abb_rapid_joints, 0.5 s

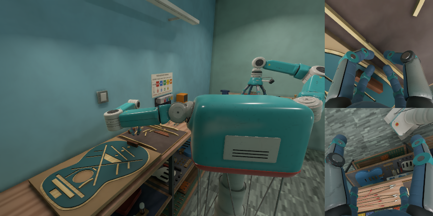R joints 104 64 -63 110 -61 103 164, 371 -196 346, 0 0 -100, 0 100 0, 126, tips 0 -73 123, 72 0 123, 0 72 123, -72 0 123. L joints -20 81 20 105 -97 92 -20, 286 592 84, -1 0 -100, 90 -44 -1, 27, tips 0 20 123, 20 0 123, 0 -20 123, -20 0 123. Torso joints 466. Base. Camera -662 253 556, 95 14 -28, 14 -99 -2
T_ROB_R: MoveAbsJ [103.8,64.0,-63.3,109.9,-61.4,103.2,163.8], vmax, fine, tool0;
T_ROB_R: g_MoveTo 126.1;
T_ROB_R: Set_thumb [0.0,-72.6,123.2];
T_ROB_R: Set_index [72.4,0.0,123.3];
T_ROB_R: Set_middle [0.0,72.4,123.3];
T_ROB_R: Set_ring [-72.4,0.0,123.3];
T_ROB_L: MoveAbsJ [-20.0,80.9,19.8,104.8,-97.2,92.1,-20.4], vmax, fine, tool0;
T_ROB_L: g_MoveTo 26.8;
T_ROB_L: Set_thumb [0.0,20.3,123.4];
T_ROB_L: Set_index [20.1,0.0,123.5];
T_ROB_L: Set_middle [0.0,-19.9,123.3];
T_ROB_L: Set_ring [-20.1,0.0,123.3];
Set_torso [465.8];
Set_base [0.0,0.0,0.0];

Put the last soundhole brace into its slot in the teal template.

T_ROB_R: MoveAbsJ [103.7,64.0,-63.4,110.0,-61.4,103.2,163.9], vmax, fine, tool0;
T_ROB_L: MoveAbsJ [16.0,76.5,-9.8,93.2,-102.2,95.6,-25.7], vmax, fine, tool0;
T_ROB_L: g_MoveTo 26.6;
T_ROB_L: Set_thumb [0.0,20.4,123.4];
T_ROB_L: Set_index [20.6,0.0,123.0];
T_ROB_L: Set_middle [0.0,-19.8,122.7];
T_ROB_L: Set_ring [-20.0,0.0,122.8];
Set_base [0.2,0.0,0.0];
